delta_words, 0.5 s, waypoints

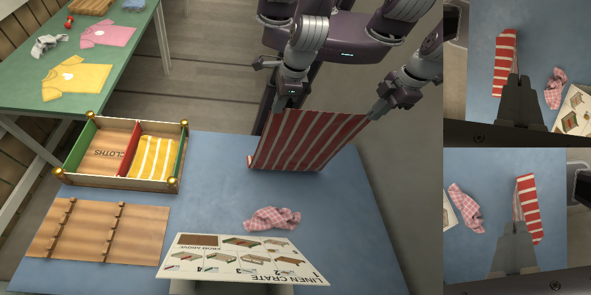R 195 437 442, 0 100 2, 5 -2 100, 2. L 494 436 429, 0 100 1, -5 1 -100, 2. Base. Camera 1644, 5 83 55, 100 -6 0

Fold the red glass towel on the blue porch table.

R left 3 down 50 near 48 tipaway 0 close 2 L left 3 down 50 near 48 tipaway 0 open 3 B500500500
